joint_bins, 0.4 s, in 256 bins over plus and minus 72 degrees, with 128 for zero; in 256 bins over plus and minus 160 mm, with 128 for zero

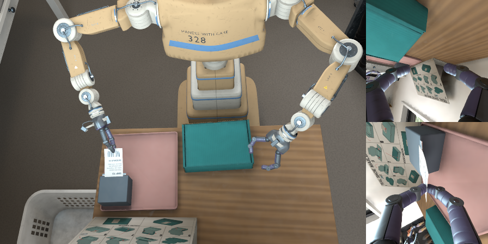R joints 87 86 -121 105 7 3 -90, 483 -427 856, 81 36 -47, -50 -1 -87, 0, tips 0 -7 145, 0 4 146. L joints 91 40 -96 83 -38 12 -4, 553 146 884, 34 -63 -70, 81 57 -12, 57, tips 0 37 137, 0 -36 137. Torso joints 426. Base. Camera 978 15 2155, -42 -11 -90, -1 99 -11

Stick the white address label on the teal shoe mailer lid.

131 132 131 132 121 127 128 0 128 128 128 128 128 128 128 128 128 127 128 128 128 115 128 128 128 128 128 128 128 128 128 128
